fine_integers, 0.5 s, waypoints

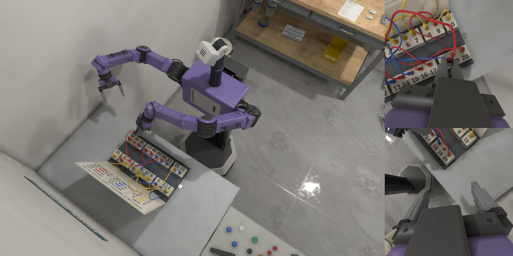R 391 -459 1118, 25 44 -86, 88 -48 1, 94. L 454 -240 1020, 52 -22 -83, -52 -85 -10, 11. Base. Camera 829 405 2477, -36 -25 -90, -59 81 1
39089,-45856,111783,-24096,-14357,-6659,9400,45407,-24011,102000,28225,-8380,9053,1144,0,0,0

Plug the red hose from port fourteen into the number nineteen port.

39171,-45783,111798,-24093,-14356,-6649,9400,47692,-26769,94407,27416,-6929,9431,44,-1,1,2
